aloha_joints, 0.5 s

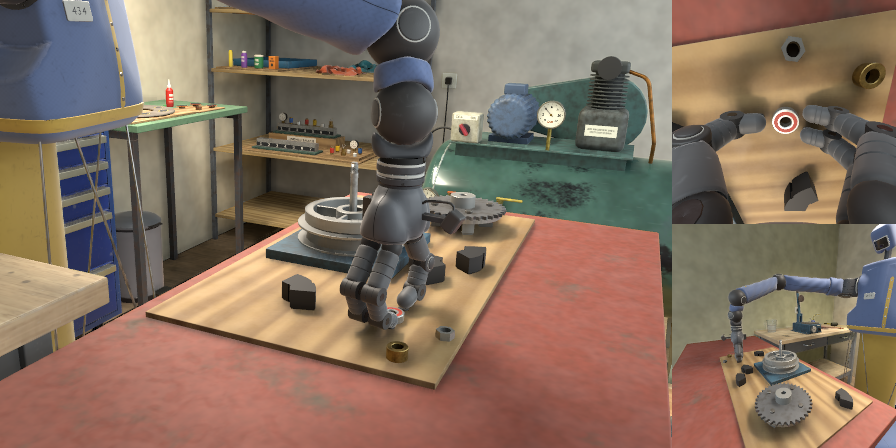R joints 99 41 -123 69 -67 15 -130, 913 -483 15, 0 -1 -100, -35 -94 1, 42, tips 0 -33 158, 15 31 160, -15 32 160. Torso joints 716. Camera 1045 -1259 374, -25 92 -29, 96 27 3
[1.735, 0.709, -2.145, 1.204, -1.175, 0.269, -2.271, 0.28, 0.000, -0.033, 0.158, 0.015, 0.031, 0.160, -0.015, 0.032, 0.160, 0.716]

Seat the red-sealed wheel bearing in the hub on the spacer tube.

[1.727, 0.709, -2.144, 1.204, -1.167, 0.264, -2.269, 0.27, 0.000, -0.030, 0.158, 0.015, 0.029, 0.160, -0.015, 0.029, 0.160, 0.716]
